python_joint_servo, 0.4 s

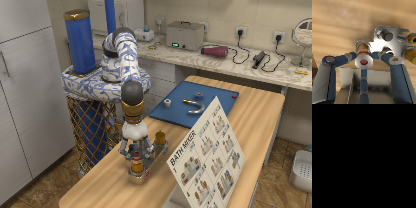R joints 41 60 -14 50 13 71 -120, 490 -452 124, 0 1 -100, 38 92 0, 43, tips 0 -29 145, 25 15 146, -26 15 146. Torso joints 590. Base. Camera 959 -1096 810, -44 74 -52, 86 50 -2
arm.servo_j([0.712, 1.048, -0.239, 0.877, 0.221, 1.243, -2.086])
arm.gripper.move(0.043)
arm.move_thumb(0.000, -0.029, 0.145)
arm.move_index(0.025, 0.015, 0.146)
arm.move_middle(-0.026, 0.015, 0.146)
torso.move(0.590)
base.move(0.000, 0.000, 0.000)

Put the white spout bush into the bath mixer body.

arm.servo_j([0.712, 1.043, -0.239, 0.872, 0.220, 1.253, -2.085])
arm.gripper.move(0.052)
arm.move_thumb(0.000, -0.034, 0.146)
arm.move_index(0.029, 0.017, 0.146)
arm.move_middle(-0.029, 0.017, 0.146)
